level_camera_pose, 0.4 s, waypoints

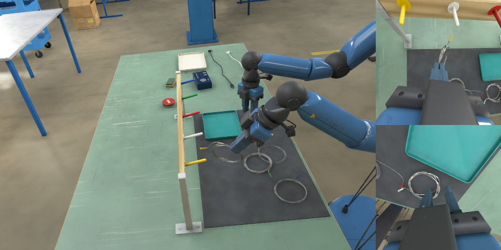R 191 708 1023, 0 100 0, -62 0 78, 34. L 88 580 658, -59 80 12, 17 -2 98, 2. Camera 1614, -6 59 80, 100 9 0
R548677506500600500438500578034 L522645414441580512517498598002

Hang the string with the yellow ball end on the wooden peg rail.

L516634401424563516547537580000
